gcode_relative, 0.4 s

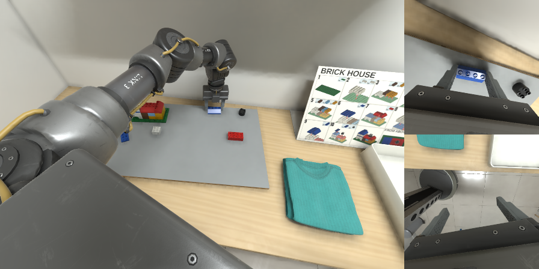R 310 -410 285, 0 0 -100, 61 -79 0, 110. L 683 326 32, 5 3 -100, 54 -84 0, 62. Base. Head 32 51. Camera 111 38 611, 54 33 -78, 53 -85 0

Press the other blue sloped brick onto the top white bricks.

T2 G91 G1 X-0.5 Y0.4 Z4.9 A0.0 B0.0 C1.5 S52.7
